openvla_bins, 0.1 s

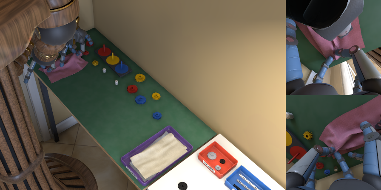R -367 -233 2137, -3 66 75, -80 -47 38, 1, tips 0 -6 175, 116 0 177, 0 15 174, -115 0 177. L -529 -147 2104, -7 64 77, 80 50 -35, 17, tips 0 20 175, 140 0 163, 0 -16 173, -140 0 163. Base. Camera 2297, 3 -66 -75

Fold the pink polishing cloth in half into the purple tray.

128 128 128 128 128 128 0 128 128 128 128 128 128 128 128 128 128 128 128 128 128 128 128 128 128 10 128 128 128 125 128 130 128 128 128 130 128 130 128 128 128
